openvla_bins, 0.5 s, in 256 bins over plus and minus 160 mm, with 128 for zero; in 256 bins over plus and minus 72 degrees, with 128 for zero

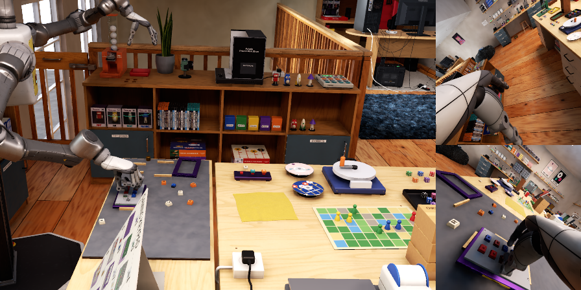R -312 160 1609, 15 92 37, 99 -13 -9, 7, tips 17 35 121, 18 69 124, 7 47 79, -11 43 71. L -362 -489 2150, -4 93 37, -93 11 -35, 104, tips 9 10 133, 25 -112 135, 6 -113 135, -11 -113 131. Base. Camera 804, 4 -93 -37

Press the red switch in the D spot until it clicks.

128 122 126 128 128 128 24 128 128 127 128 128 128 128 128 128 128 128 128 128 128 127 128 128 128 255 128 128 128 128 128 128 128 128 128 128 128 128 128 128 128
